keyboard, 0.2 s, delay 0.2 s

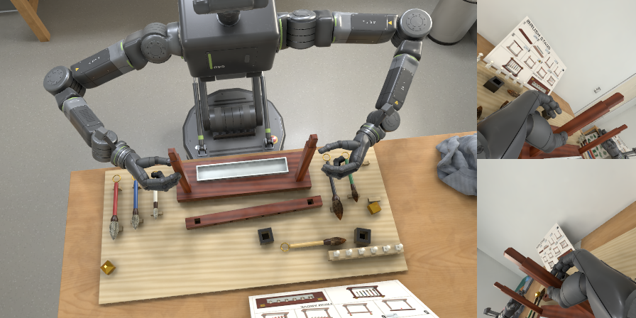R -181 896 369, 99 0 11, 11 -2 -99, 17, tips 15 30 124, 23 62 125, 7 62 125, -10 43 56, -21 39 53. L 224 921 410, -99 1 -12, -12 -1 99, 34, tips 16 -22 125, 24 -71 125, 6 -71 125, -10 -40 66, -22 -40 59. Base. Camera 1090, -1 91 41, 100 2 0

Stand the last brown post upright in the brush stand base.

R> r1 x14
